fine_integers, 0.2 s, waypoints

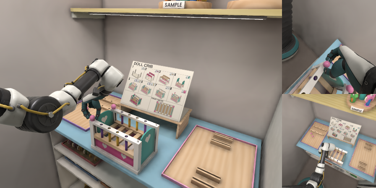R 534 -278 179, 0 0 -100, 11 99 0, 23, tips 15 25 124, 24 64 125, 7 62 126, -10 40 66, -22 39 60. Base. Camera -100 -637 601, 90 19 -40, 22 -97 3
53389,-27815,17950,-1653,-31340,-58,2330,1469,2484,12391,2391,6441,12502,666,6189,12574,-980,4026,6603,-2160,3881,5966,0,0,0

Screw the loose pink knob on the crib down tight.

53348,-27945,17852,-8554,-30159,-3,540,1573,3549,12192,2287,5820,12356,565,5899,12320,-980,4026,6353,-2060,3881,5716,-8,-5,-3
